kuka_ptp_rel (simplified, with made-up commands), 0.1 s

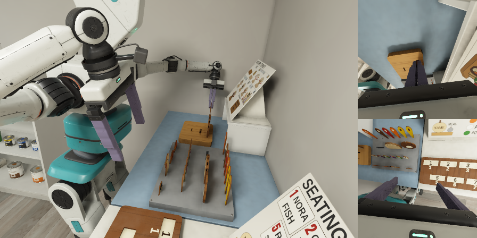R joints 135 83 -93 125 -57 102 -129, 314 -294 280, 17 25 -95, 3 -97 -25, 128. L joints 95 67 -99 41 -58 100 -110, 458 540 109, 3 -50 -87, 100 6 0, 3. Torso joints 379. Base. Camera 529 -724 531, -19 90 -39, 97 24 7

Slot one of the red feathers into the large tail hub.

L: PTP_REL {A1 -0.15, A2 0.08, A3 0.04, A4 0.54, A5 0.07, A6 -0.35, A7 0.34}
L: GRIP(0.2)
